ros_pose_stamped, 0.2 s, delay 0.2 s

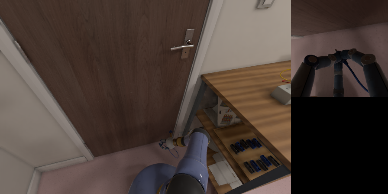R 504 -142 194, 43 56 -71, -44 -56 -71, 3, tips 0 -4 142, 11 4 145, -11 3 145. Base. Head -15 44. Camera 20 130 1278, 70 -19 -69, -26 -97 0
pose: {position: {x: 0.5036, y: -0.1421, z: 0.1945}, orientation: {x: -0.874, y: 0.301, z: -0.124, w: 0.361}}
gripper: {position: 0.0027}
thumb: {thumb_x: 0.0000, thumb_y: -0.0043, thumb_z: 0.1419}
index: {index_x: 0.0113, index_y: 0.0044, index_z: 0.1450}
middle: {middle_x: -0.0111, middle_y: 0.0035, middle_z: 0.1455}
base: {forward: 0.0000, left: 0.0000, turn_left: 0.000}
head: {pan: -0.263, tilt: 0.765}

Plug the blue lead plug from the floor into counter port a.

pose: {position: {x: 0.5037, y: -0.1421, z: 0.2310}, orientation: {x: -0.874, y: 0.301, z: -0.124, w: 0.361}}
gripper: {position: 0.0148}
thumb: {thumb_x: 0.0000, thumb_y: 0.0037, thumb_z: 0.1370}
index: {index_x: -0.0196, index_y: -0.0057, index_z: 0.1220}
middle: {middle_x: 0.0209, middle_y: -0.0065, middle_z: 0.1205}
